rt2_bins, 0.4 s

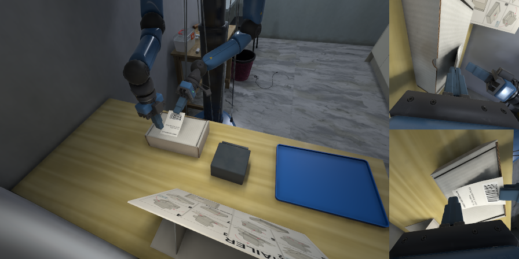R 615 -24 125, 5 13 -99, -96 27 -1, 0. L 507 7 110, 89 -17 -42, 42 0 91, 0. Base. Camera 1019 301 635, -61 -27 -75, -32 94 -7

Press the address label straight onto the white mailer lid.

0 128 156 113 128 128 128 255 134 129 116 128 128 128 255 128 128 128
